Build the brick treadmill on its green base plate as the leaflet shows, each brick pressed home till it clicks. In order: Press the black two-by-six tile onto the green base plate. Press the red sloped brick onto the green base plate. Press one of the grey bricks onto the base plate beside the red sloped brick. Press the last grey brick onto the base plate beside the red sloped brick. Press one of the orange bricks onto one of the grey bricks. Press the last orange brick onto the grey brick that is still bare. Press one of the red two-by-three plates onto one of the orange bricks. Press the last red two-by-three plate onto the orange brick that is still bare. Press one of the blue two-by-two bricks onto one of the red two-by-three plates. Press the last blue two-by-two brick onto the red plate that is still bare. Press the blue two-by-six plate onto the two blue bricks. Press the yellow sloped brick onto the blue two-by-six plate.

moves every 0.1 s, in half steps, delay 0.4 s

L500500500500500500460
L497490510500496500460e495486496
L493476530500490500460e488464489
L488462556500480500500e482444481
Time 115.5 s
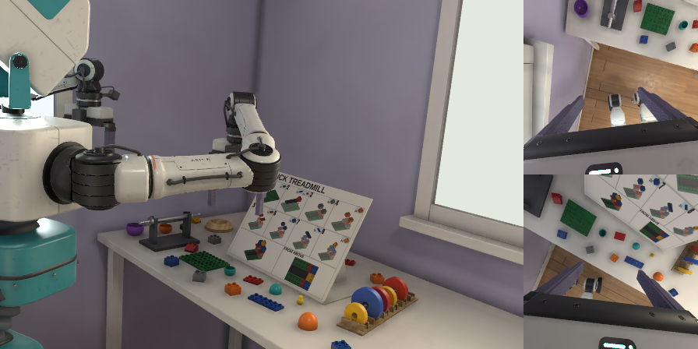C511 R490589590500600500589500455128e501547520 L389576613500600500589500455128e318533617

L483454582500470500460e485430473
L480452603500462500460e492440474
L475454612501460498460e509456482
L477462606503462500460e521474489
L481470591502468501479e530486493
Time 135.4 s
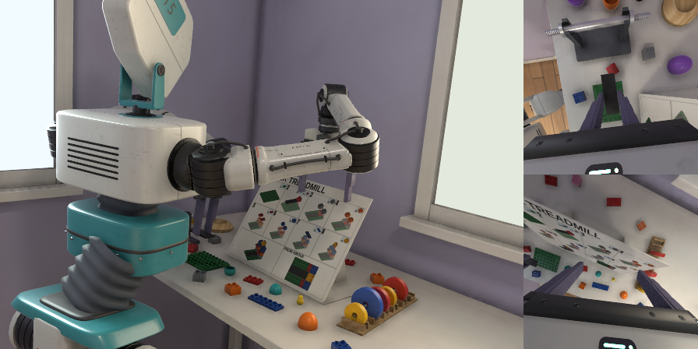C511 R549580608500600500582500443128e555537537 L465623644487598515576500565031e409537667

hold
L511508480
L522518459
L532528447
L532536447
L521540465
L508536486
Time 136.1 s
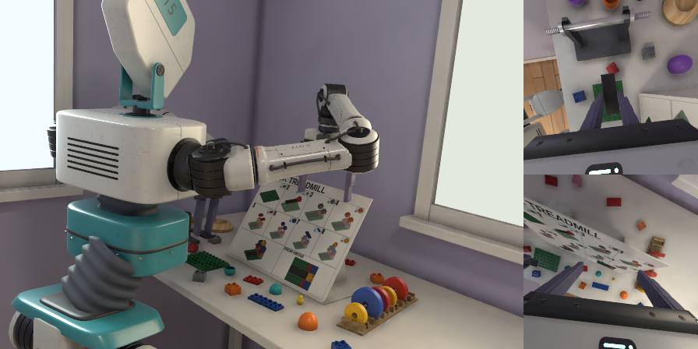C511 R549580608500600500582500443128e555537537 L467625641487598515576500565031e414539665

L502522499
hold
hold
hold
L500506500500498500500
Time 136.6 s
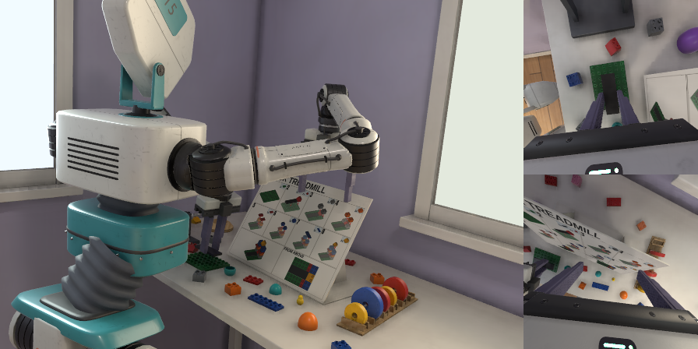C511 R549580608500600500582500443128e555537537 L472633632487598515576500565031e422544662

L500514500
L500520500
L500522500
L499514498
hold
L500500500
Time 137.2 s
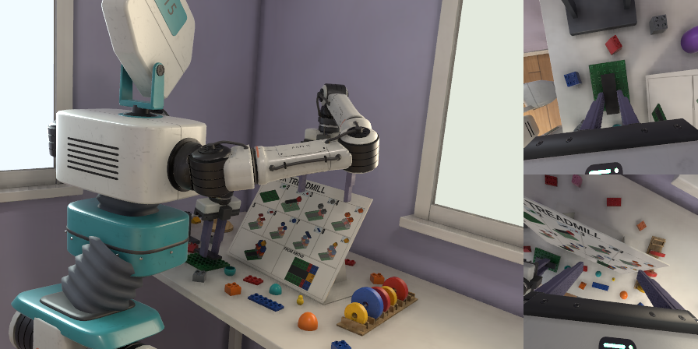C511 R549580608500600500582500443128e555537537 L472636632487598515575500566031e422546662

hold
hold
L500502500
L501504502
L503506501
L502506499
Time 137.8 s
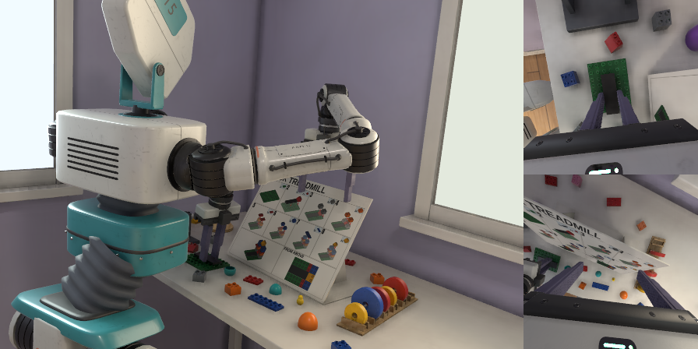C511 R549580608500600500582500443128e555537537 L472639632487598515575500566031e422547662

L499504498
L500504500
L500508500
L500512500
L500508500
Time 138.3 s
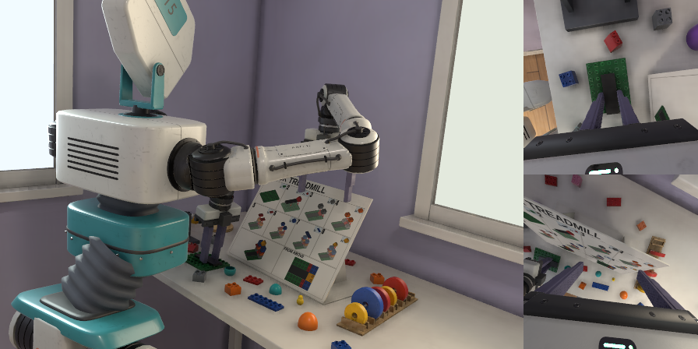C511 R549580608500600500582500443128e555537537 L472640632487598515575500566031e423548661

L500504500
hold
hold
L500498500
L498496501
L498498501
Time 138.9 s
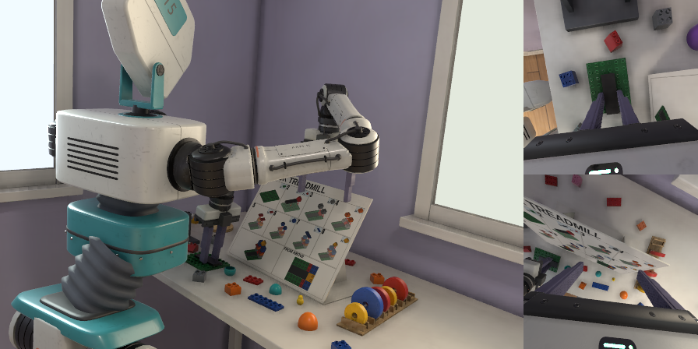C511 R549580608500600500582500443128e555537537 L472640632487598515575500566031e423548661

L500502500
L500504500
L500504500
L499506498
L499510498
L499506498
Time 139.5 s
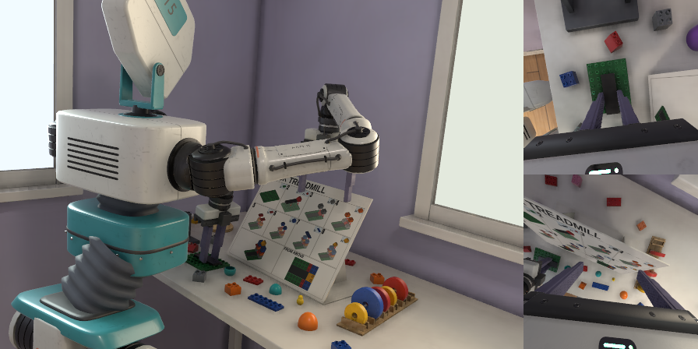C511 R549580608500600500582500443128e555537537 L472640632487598515575500566031e422548662

L499502498
hold
hold
L500502500500500500514
L500502500500500500508
